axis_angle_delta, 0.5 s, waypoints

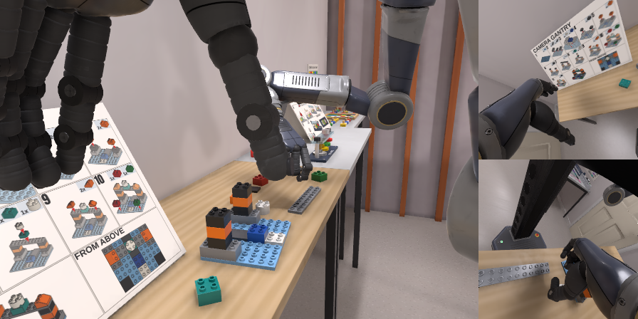R 305 -205 72, 0 0 -100, -59 81 0, 28, tips 16 17 107, 16 77 108, 6 43 74, -10 40 66, -22 39 60. L 349 310 259, 0 0 -100, -100 0 0, 96, tips 15 12 123, 21 -106 124, 4 -106 125, -13 -107 122, -28 -104 102. Base. Camera 276 452 296, 21 -94 -26, -98 -20 -5

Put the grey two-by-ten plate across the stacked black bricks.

right position: -2.6 -4.8 -1.8; rotation: 0.01 0.00 1.00 31.7; thumb: 0.0 0.0 0.0; index: 0.0 0.0 0.0; middle: 0.0 0.0 0.0; ring: 0.0 0.0 0.0; little: 0.0 0.0 0.0
left position: 0.0 0.0 0.0; rotation: 0.16 -0.99 0.00 0.1
base: 0.0 0.0 0.0
